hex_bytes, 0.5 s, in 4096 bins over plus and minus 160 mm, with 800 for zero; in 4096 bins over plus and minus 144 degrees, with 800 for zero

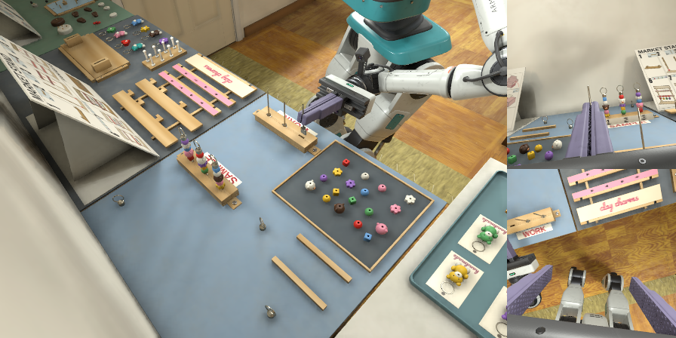R 35 303 824, 0 100 0, -30 0 95, 128. L 71 472 531, -73 -18 -66, -67 0 74, 1. Base. Camera 565, -6 77 64, 100 8 0

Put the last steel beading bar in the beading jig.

8008008008008008000007A689974D80282C7FCFEF800800800
